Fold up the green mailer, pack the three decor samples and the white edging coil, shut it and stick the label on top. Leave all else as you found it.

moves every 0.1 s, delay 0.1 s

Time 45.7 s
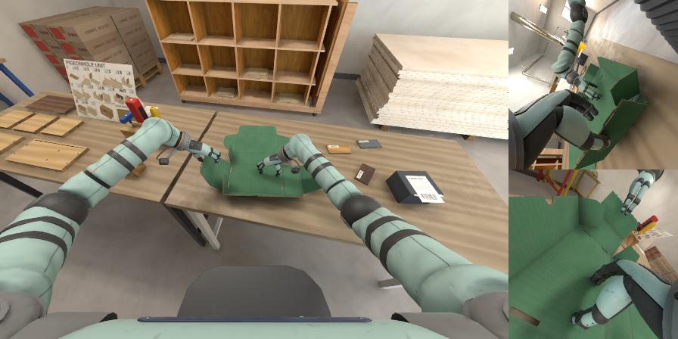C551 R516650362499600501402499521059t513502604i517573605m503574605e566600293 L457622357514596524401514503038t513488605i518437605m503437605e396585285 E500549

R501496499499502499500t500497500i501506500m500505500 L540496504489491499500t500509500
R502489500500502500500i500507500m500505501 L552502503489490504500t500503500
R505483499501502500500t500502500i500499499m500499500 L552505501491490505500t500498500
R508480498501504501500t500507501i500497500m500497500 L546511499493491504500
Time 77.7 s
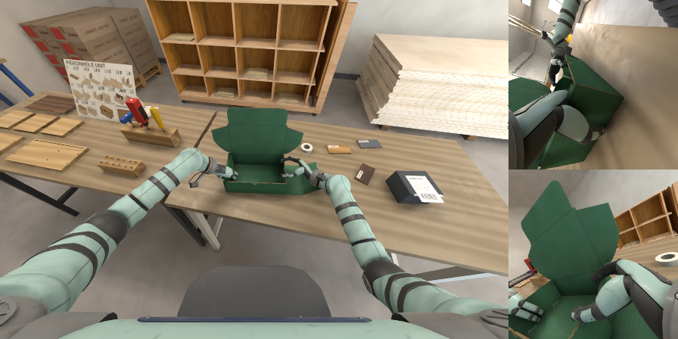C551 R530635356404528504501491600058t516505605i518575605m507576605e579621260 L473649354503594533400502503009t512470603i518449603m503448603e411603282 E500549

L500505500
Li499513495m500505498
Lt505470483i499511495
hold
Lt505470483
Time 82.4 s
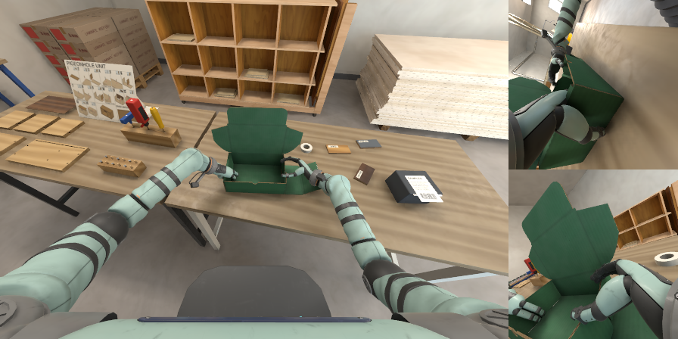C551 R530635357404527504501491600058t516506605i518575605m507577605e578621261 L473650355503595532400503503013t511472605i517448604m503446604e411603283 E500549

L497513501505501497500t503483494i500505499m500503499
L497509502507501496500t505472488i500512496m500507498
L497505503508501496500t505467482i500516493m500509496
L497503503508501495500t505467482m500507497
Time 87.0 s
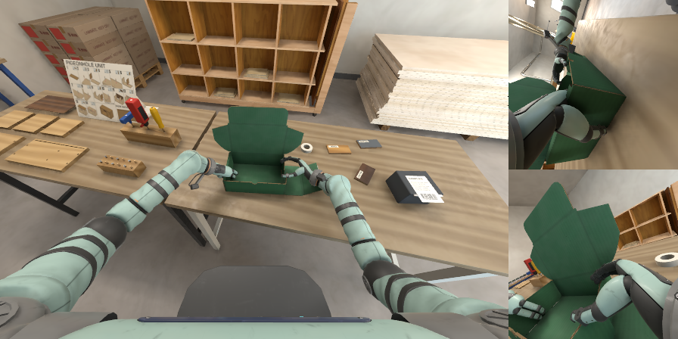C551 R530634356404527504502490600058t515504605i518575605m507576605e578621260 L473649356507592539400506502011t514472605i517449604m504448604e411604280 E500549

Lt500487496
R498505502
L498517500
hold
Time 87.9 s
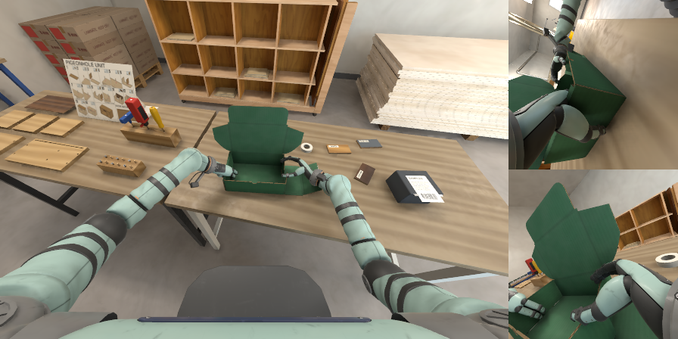C551 R530634356404527504501490599059t515504605i518575605m507576605e579621259 L473649356504593536400504501010t513471605i517449604m504448604e411603281 E500549

hold
R500503500498500500500 L500506499502501498500
R499505500497500500500 L499514498504502496500
R499506499 L498517497505503496500t500489496
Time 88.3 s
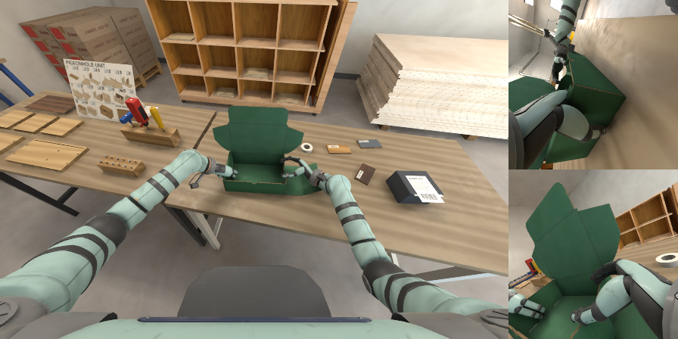C551 R530634356404527504501490600059t515504605i518575605m507576605e579621260 L473649356506592538400506501010t513472605i517449604m504448604e411604280 E500549

L497517498
R499505501498500499500 Lt501487496
R498505502
hold
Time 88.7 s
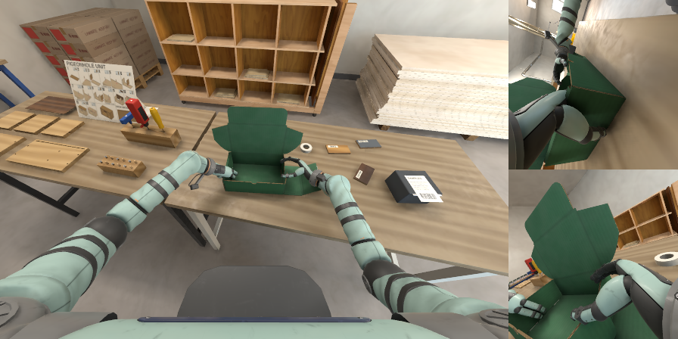C551 R530635356404527504501491600058t516505605i518575605m507577605e578621260 L473649356507592538400507502012t512473605i517450604m504448604e410604281 E500549

hold
R499500503500500500500 L499501502500500500500
hold
L500502502
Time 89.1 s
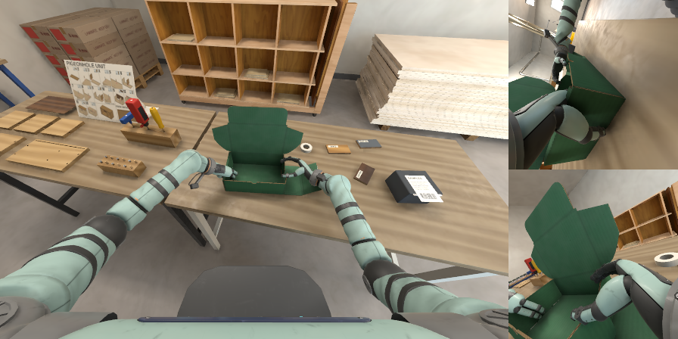C551 R530634356404527504501490599058t515505605i518575605m507577605e578621260 L472649356504593536400504501010t512472605i517449604m504448604e410603282 E500549

R499502499
R500502499 Lt500490497
R500503500498500500500 L500504500502501498500
R499505499 L499511498504502497500
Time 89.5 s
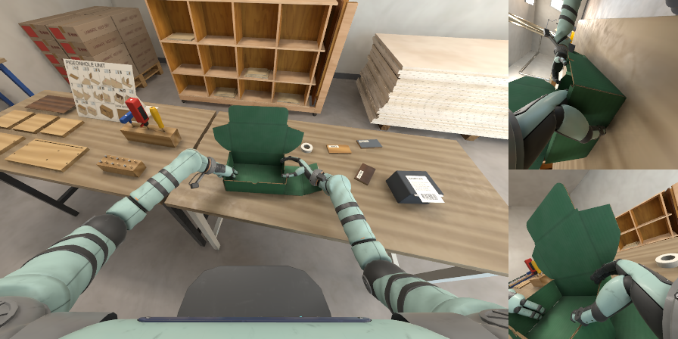C551 R530634356404527504502490599059t515504605i518575605m507576605e579621259 L473649356505593537400505501010t513471605i517449604m504448604e411603281 E500549

R499506499498500500500 L498517496505503497500t501489497
L497517497504503498500
L497517498t501487496
hold
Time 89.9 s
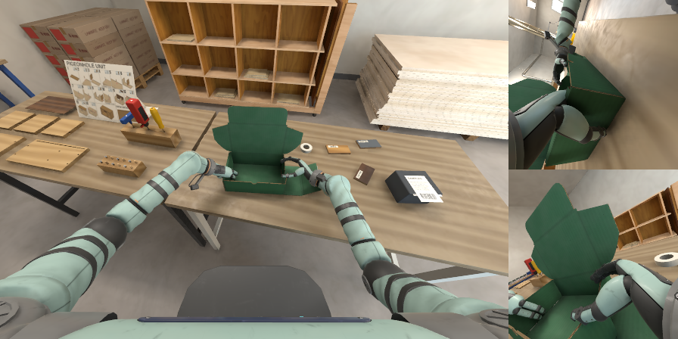C551 R530635357404527504502490600058t515505605i518575605m507577605e578621260 L473649356507592539400506502012t512473605i517450604m504448604e410604281 E500549

hold
R498505501
L497517499505502497500
hold
hold
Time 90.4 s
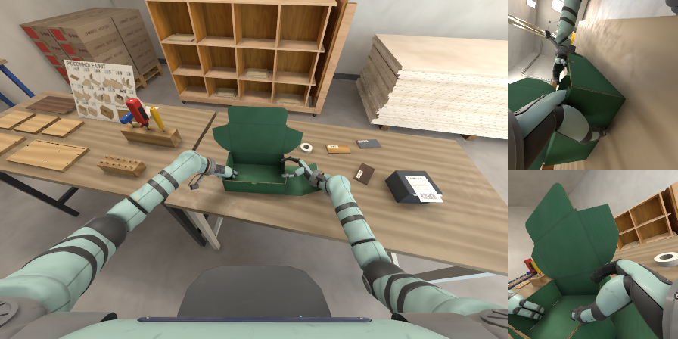C551 R530635357404527504502490599058t516505605i518575605m507577605e578621260 L473649356507592538400506501011t512473605i517450604m504448604e410604281 E500549

R498500502500500500500 L498501502500500500500
hold
L500502502t502489497
hold
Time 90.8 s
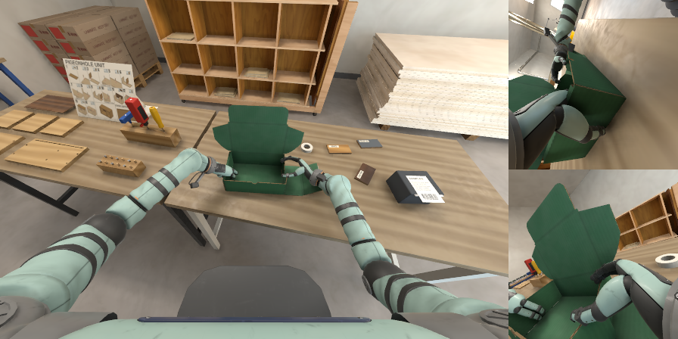C551 R530634356404527505502489599059t515504605i518575605m507576605e579621259 L473649355505593536400505501010t513471605i517449604m504448604e411603280 E500549

L500502500502501498500t500490497
R500503500498500500500 L500505499503502498500
R500505500497499500500 L499512498505503497500
R500506499 L498517497505503497500t501488496
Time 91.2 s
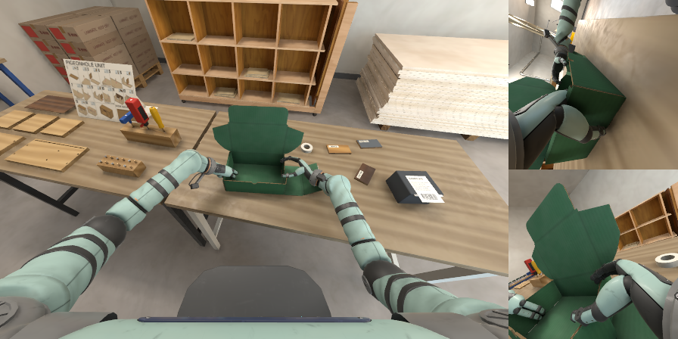C551 R530634356404527504501490600059t515504605i518575605m507576605e579621260 L473649356507592539400507502011t512473605i517450604m504448604e411604280 E500549

hold
L497517499503502498500
Lt502487496
hold
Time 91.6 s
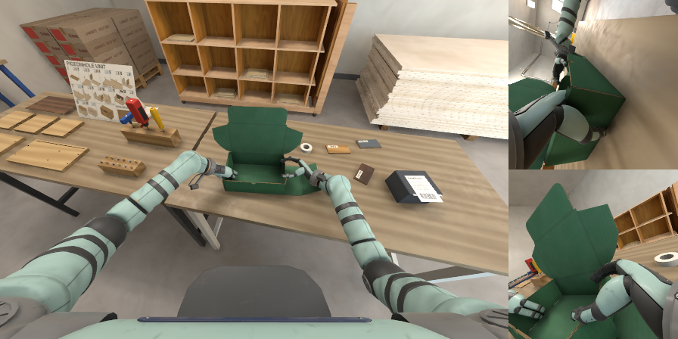C551 R530635357404527504501490600058t516505605i518575605m507577605e578621261 L473649356507592538400506502012t512473605i517450604m504448604e410604281 E500549

hold
R499500503500500500500 L499501502500500500500
hold
L500502502503501497500
Lt501489497
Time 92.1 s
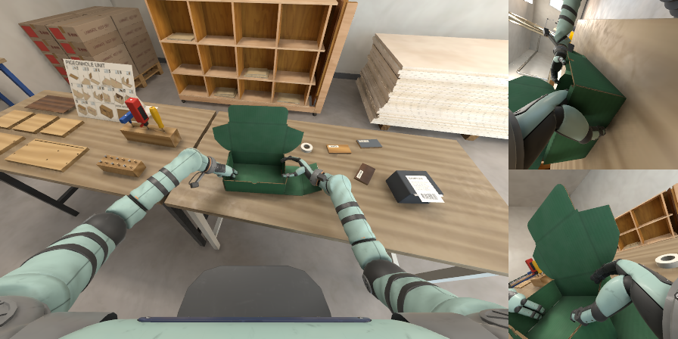C551 R530634356404527504501489599059t515504605i518575605m507576605e579621259 L473649355504593536400505501010t512472605i517449604m504448604e411603281 E500549

R500502499
hold
hold
R499504499497500500500 L499510499504502497500
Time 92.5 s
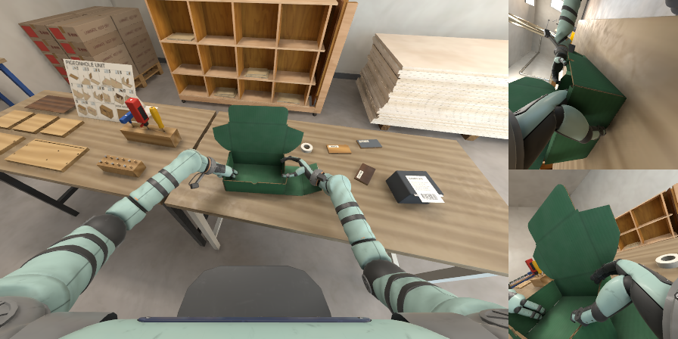C551 R530634356404527504501489599059t515504605i518575605m506576605e578621260 L473649356505593537400505501010t513472605i517449604m504448604e410603281 E500549

R499506499 L499516498506503497500t500489497
R499506499 L498517497t501487496
hold
hold
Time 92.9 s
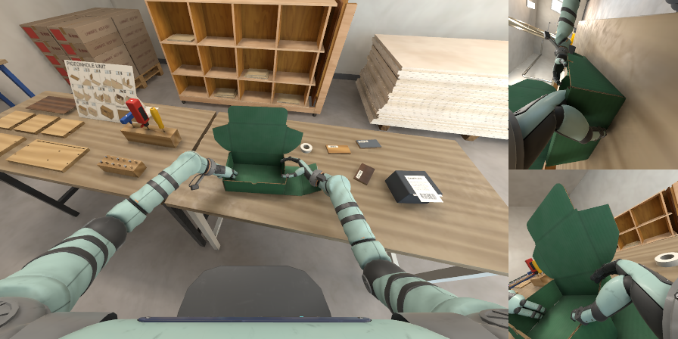C551 R530635357404527504501490599058t515505605i518575605m507578605e578621261 L473649356507592540400506502012t512474605i517450604m504448604e410604281 E500549

L497517499504502497500t502487496
hold
hold
R499501503500500500500 L499501503500500500500
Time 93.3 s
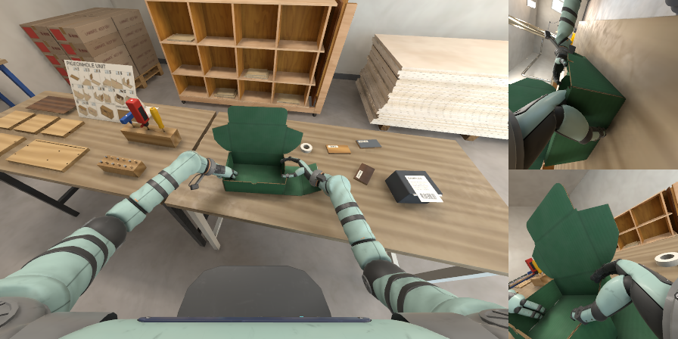C551 R530635357404527504501490599058t516506605i518575605m507578605e578621261 L473649356507592538400506502012t512474605i517450604m504448604e410604281 E500549

hold
L500502503503501497500
Lt501489497
Lt500489497
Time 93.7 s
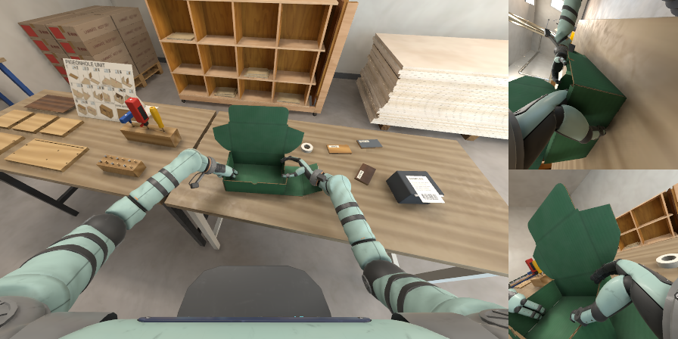C551 R530634356404527504501489599059t515504605i518575605m507576605e579621259 L473649355505593537400505501010t513472605i517449604m504448604e411603280 E500549

R500502500 L500502500
hold
R499502500498500500500 L500504500t501488496
R499504500497500500500 L499511498504502498500
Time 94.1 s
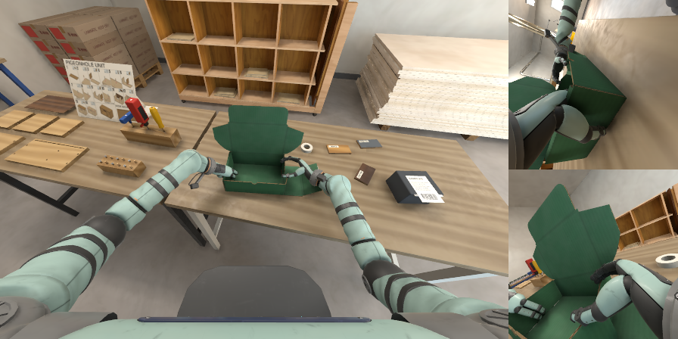C551 R530634356404527504501489599059t515504605i518575605m507576605e579621259 L473649356506593538400506501011t513472605i517449604m504448604e411603280 E500549

R500506500497500500500 L499516497505503497500
R500506500 L498517498
L497517499503502498500
hold
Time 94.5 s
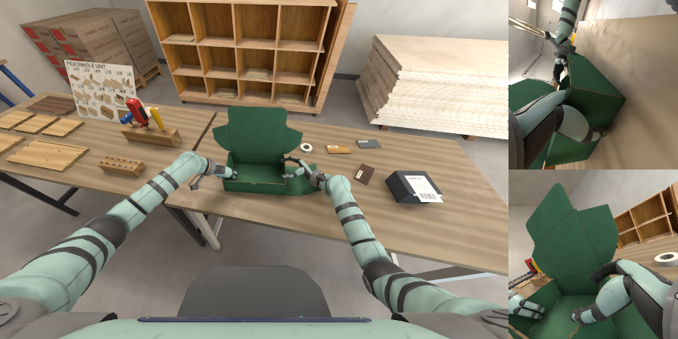C551 R530635357404527504501490600059t515505605i518575605m507577605e578621261 L473649356507592539400507502012t512474605i517450604m504448604e410604281 E500549

hold
R498505502
hold
R499501503500500500500 L499501503500500500500
hold
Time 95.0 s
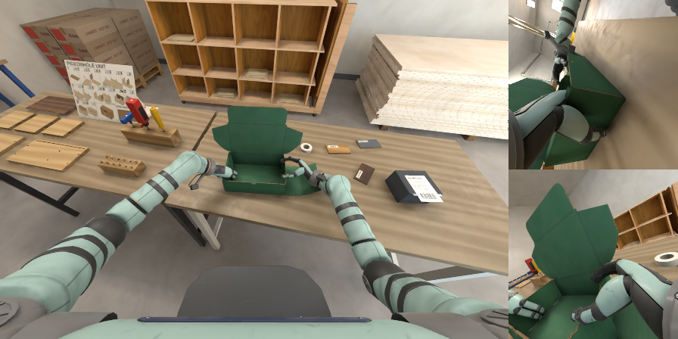C551 R530634356404527504501489599059t515505605i518575605m507577605e578621260 L472649356504593536400504501011t512472605i517449604m504448604e410603282 E500549

Lt502488497
Lt501489497
hold
R500503500498500500500 L500506500502502498500
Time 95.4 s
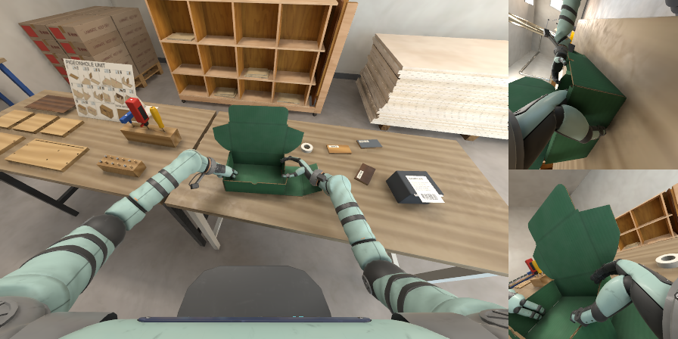C551 R530634356404527504501489599059t515504605i518575605m507576605e579621260 L473649356505593538400505501010t513472605i517449604m504448604e410603281 E500549

R499505500497500500500 L499513499504503497500
R499506500497500500500 L498516498505502497500t501488496
L498517498
hold
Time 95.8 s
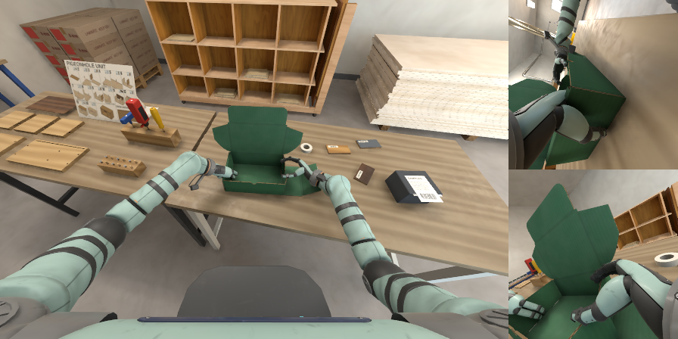C551 R530635357404527504501490599059t515505605i518575605m507577605e578621261 L473649356506592540400506501012t512474605i517450604m504448604e410604281 E500549

L497516500503503497500
hold
hold
R499501503500500500500 L499501503500500500500
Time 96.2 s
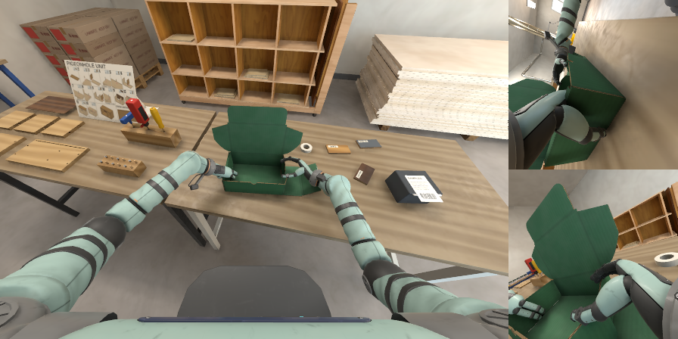C551 R530635357404527504501490599059t515505605i518575605m508577605e578621261 L473649356507592539400506502012t512474605i517450604m504448604e410604281 E500549

hold
hold
hold
Lt500489497
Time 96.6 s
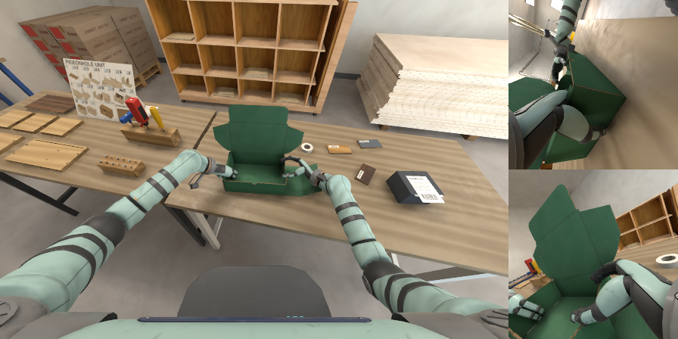C551 R530634356404527505502489599059t515504605i518575605m507576605e579621259 L473649356505593538400505501011t513472605i517449604m504448604e410603281 E500549

hold
hold
R499504499497500500500 L499510499503502497500
R499506499496500500500 L499516498505503497500
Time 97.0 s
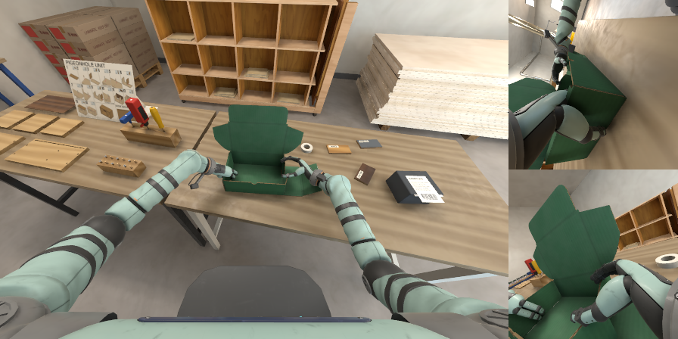C551 R530634356404527504502490599059t514504605i518575605m507577605e579621259 L473649356507592539400507502012t512473605i517449604m504448604e410604280 E500549

L498517498504502498500t501487496
R499506501
hold
hold
